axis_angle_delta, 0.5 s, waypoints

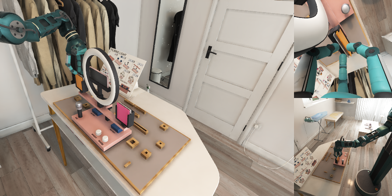R 643 15 274, -3 -1 -100, -7 100 -1, 20, tips 0 -18 152, 15 9 152, -16 9 152. Base. Camera 26 -523 595, 84 21 -51, 31 -94 11

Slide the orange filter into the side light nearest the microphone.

position: 0.7 3.7 5.0; rotation: -0.35 0.94 -0.03 0.4; gripper: 5.6; thumb: 0.0 -1.9 0.0; index: 1.8 1.0 0.0; middle: -1.8 1.0 0.0
base: 0.0 0.0 0.0
